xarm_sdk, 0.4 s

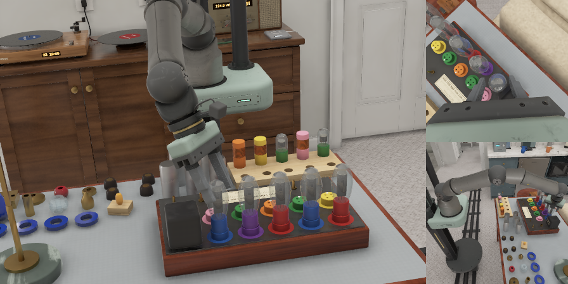R 791 -65 154, 27 32 -91, 76 -65 0, 53. Base. Camera 1767 -186 675, -91 11 -39, 15 99 -7
arm.set_servo_cartesian([791.2, -64.6, 154.3, 179.9, -24.6, 49.9])
arm.set_gripper_position(410)
base.move(0.0, 0.0, 0.0)

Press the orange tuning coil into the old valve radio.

arm.set_servo_cartesian([742.5, -49.8, 219.2, 180.1, -21.7, 49.8])
arm.set_gripper_position(387)
base.move(0.0, 0.2, 0.0)
